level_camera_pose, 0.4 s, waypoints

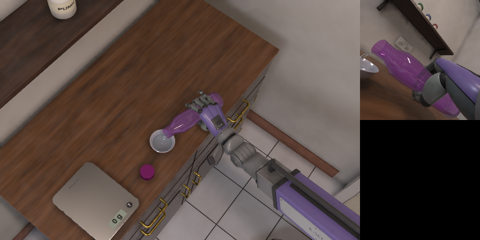R 129 1276 662, -52 60 60, -35 -80 50, 25, tips 16 27 120, 21 71 123, 4 62 123, -12 70 119, -28 100 99. Camera 1335, 6 90 44, 100 -7 0
R532819415448560560465420550025t500500500i500500500m500500500r500500500l500500500

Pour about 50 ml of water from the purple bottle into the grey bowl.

R532819415448561560465421550010t501516496i500493499m500495498r500498499
